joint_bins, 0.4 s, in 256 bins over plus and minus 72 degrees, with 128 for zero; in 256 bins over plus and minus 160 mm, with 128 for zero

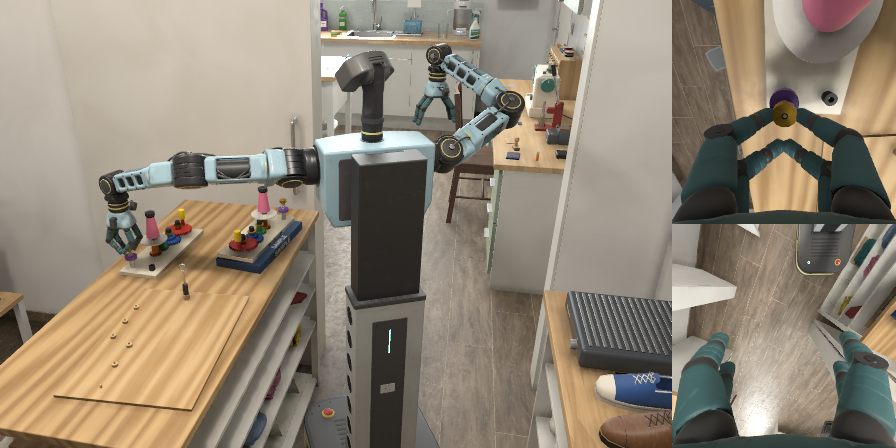R joints 139 67 -106 102 -64 115 128, 392 -329 397, 0 0 -100, 0 100 0, 112, tips 19 -66 131, 19 66 131, -19 66 131, -19 -66 131. L joints 48 99 -74 56 -70 72 -161, 250 739 95, -1 1 -100, -44 -90 0, 18, tips 19 18 130, 19 -17 131, -19 -6 127, -19 6 127. Torso joints 753. Base. Camera -1524 480 979, 88 -21 -43, -23 -97 -1

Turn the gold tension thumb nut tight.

128 128 128 128 128 128 128 255 128 128 128 128 128 128 128 128 128 128 128 128 131 129 125 131 127 128 152 75 128 148 133 128 103 135 128 108 134 128 148 134 128 128 128 128
